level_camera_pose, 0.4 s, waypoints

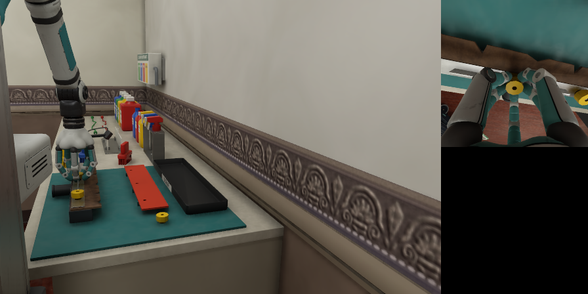R -426 340 1000, 0 100 0, -33 0 -94, 25, tips 0 -21 147, 21 -5 147, 12 17 147, -12 15 147, -20 -6 146. Camera 411, 1 23 97, 100 -3 0
R394585500500600500467500406025t500500500i500500500m500500500r500500500l500500500

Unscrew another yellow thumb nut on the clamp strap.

R394583500500600500455500411028t500498499i502499499m502502499r499502499l498500499
